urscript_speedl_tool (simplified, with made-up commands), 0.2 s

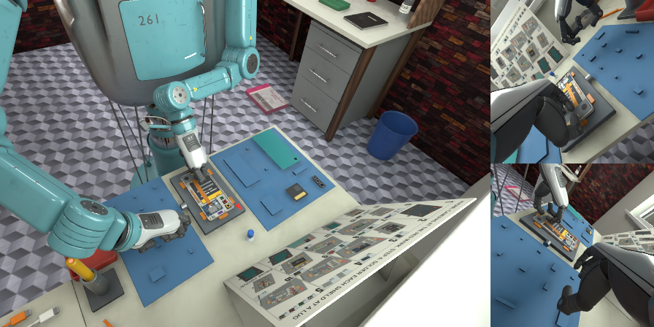R -125 584 245, 0 100 0, 86 0 51, 25, tips 16 19 106, 17 74 107, 7 44 74. L -85 619 450, 4 100 3, -59 0 81, 2, tips 18 -34 106, 18 -59 107, 6 -43 73. Base. Camera 641, 7 77 63, 100 -9 0

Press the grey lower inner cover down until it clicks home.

right: speedl(in_tool([0.000, 0.000, 0.000, 0.00, 0.00, 0.00]), a=5)
right: rq_move(189)
right: set_thumb([0.000, 0.000, 0.000])
right: set_index([0.000, 0.000, 0.000])
right: set_middle([0.000, 0.000, 0.000])
left: speedl(in_tool([0.000, 0.000, 0.004, 0.00, 0.00, 0.00]), a=5)
left: rq_move(249)
left: set_thumb([0.000, 0.000, 0.000])
left: set_index([0.000, 0.000, 0.000])
left: set_middle([0.000, 0.000, 0.000])
set_base([0.000, 0.000, 0.00])
